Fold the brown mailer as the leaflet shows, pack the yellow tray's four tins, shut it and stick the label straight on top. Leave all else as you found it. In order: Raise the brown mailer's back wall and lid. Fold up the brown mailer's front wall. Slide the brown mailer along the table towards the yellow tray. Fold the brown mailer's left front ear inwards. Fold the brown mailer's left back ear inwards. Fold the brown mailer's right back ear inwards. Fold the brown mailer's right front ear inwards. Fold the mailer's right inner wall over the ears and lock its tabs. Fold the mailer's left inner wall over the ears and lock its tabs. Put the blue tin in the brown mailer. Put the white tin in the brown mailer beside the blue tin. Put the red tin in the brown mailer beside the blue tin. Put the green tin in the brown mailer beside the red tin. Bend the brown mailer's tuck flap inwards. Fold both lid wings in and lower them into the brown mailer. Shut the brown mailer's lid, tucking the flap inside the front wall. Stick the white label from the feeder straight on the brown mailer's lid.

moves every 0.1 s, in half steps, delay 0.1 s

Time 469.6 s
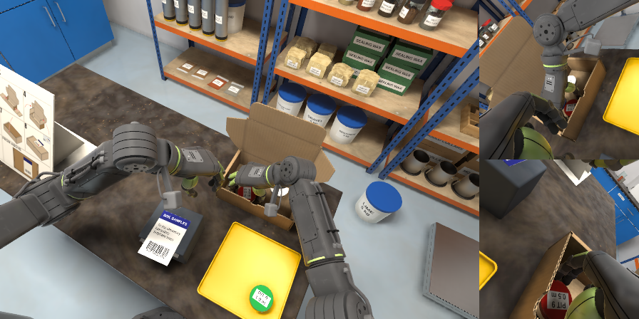C553 R517668346503600508410499544064t515507624i524586625m506586625r490540561l478540555e548621261 L489632328501600499413501450032t515476625i524430625m507429625r490460567l479460560e408632318

R499426496l501499504
R497402494r500501503l501500501
R498402480500496500500r500500502l501500501
R501422455500488500500
R506452422499478501500r500499501
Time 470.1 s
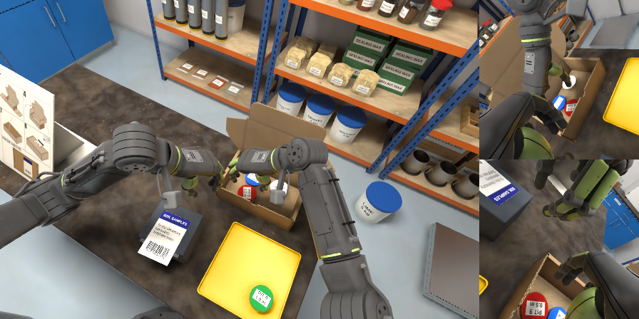C553 R517647343503600508409499542063t515508624i524586625m506586625r490541565l479539559e553615262 L488632328501600499413501450032t515476625i524430625m507429625r490460567l479460560e408632318

R512480391499470501500
R514498373500464500500e550510422
R514502367500460500500
R513504366497460500500
R513504366497460500500
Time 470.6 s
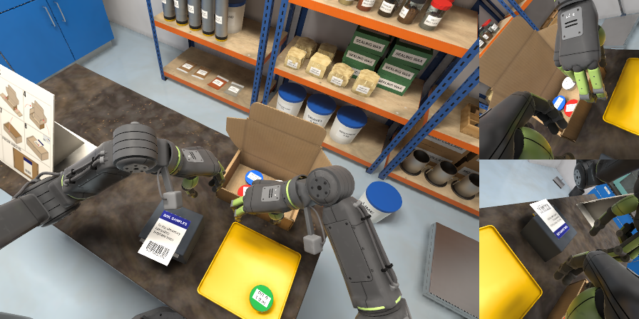C553 R520643313501600509401500513063t515508624i524586625m506586625r490540566l479539560e565616244 L489632328501600499413501451032t515476625i524430625m507429625r490460567l479460560e408632318

R511512373499464501500
R511526384499470501500
R509548400499480501500
R506568417497490500500
R503560442
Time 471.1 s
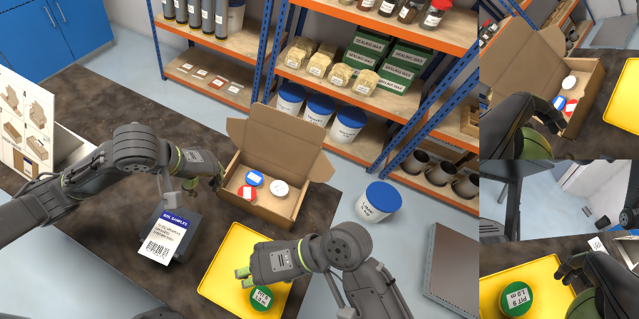C553 R523651282498600509401499487063t515508624i524586625m506586625r490540566l479539560e573616220 L489632328501600499413501450032t515476625i524430625m507429625r490460567l479460560e408632318

R499530473
hold
R499498501500500500500
hold
hold
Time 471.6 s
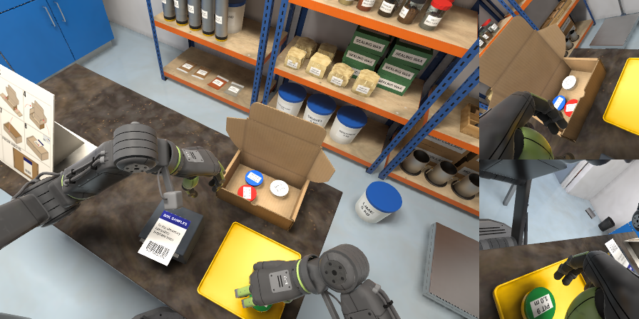C553 R524657277498600508401499486063t515508624i524586625m506586625r490540566l479539560e573616212 L489632328501600499413501450032t515476625i524430625m507429625r490460567l479460560e408632318

R499514499t500494500i499506500m500506500
R499530499
R497534500t500495500
R497530500
R497528500
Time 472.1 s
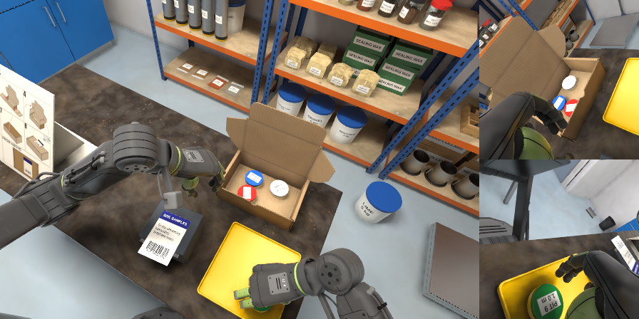C553 R524664277498600508401499486075t515502624i523591625m506592625r490540566l479539560e572619211 L489632328501600500413501450032t515476625i524430625m507429625r490460567l479460560e408632318

R499524499
R499514499
hold
R497498500
hold
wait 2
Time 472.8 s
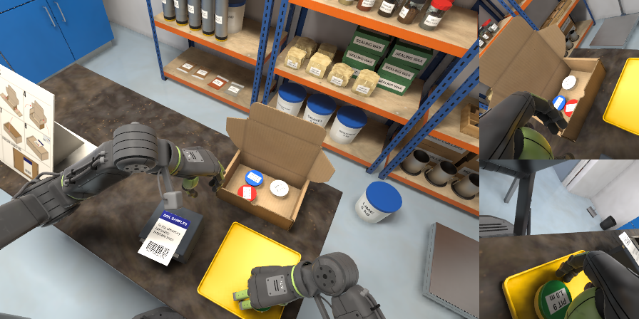C553 R524668277498600508401499486075t515502624i523591625m506592625r490540566l479539560e571620211 L489632328501600500413501450032t515476625i524430625m507429625r490460567l479460560e408632318

hold
R497496500
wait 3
Rt500512500i500489500m500488500
hold
Rt500512500i500489500m500488500
Rt500511500i500488500m500488500
